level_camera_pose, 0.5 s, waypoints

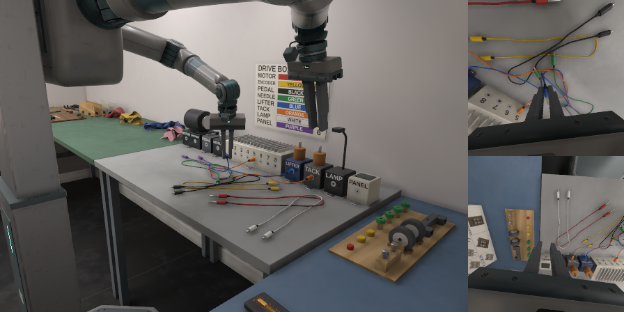R 214 165 852, 18 97 14, -60 -1 80, 22. L -26 366 1265, -2 97 25, -100 0 -6, 13. Base. Camera 460, 0 28 96, 100 0 0
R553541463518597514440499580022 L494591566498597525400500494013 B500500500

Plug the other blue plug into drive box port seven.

L519597570518597517432500574007 B499500500
